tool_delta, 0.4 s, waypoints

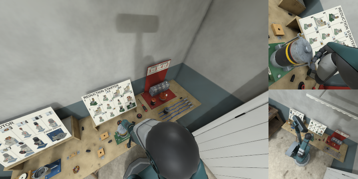R -51 744 248, 14 95 29, -77 -8 63, 0, tips 18 37 105, 19 58 108, 7 44 68. Base. Head 62 50. Camera 961, 0 77 64, 100 0 0

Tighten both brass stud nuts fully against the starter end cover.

R502498505500500500501t501507497i502491495m500500499 B500500500
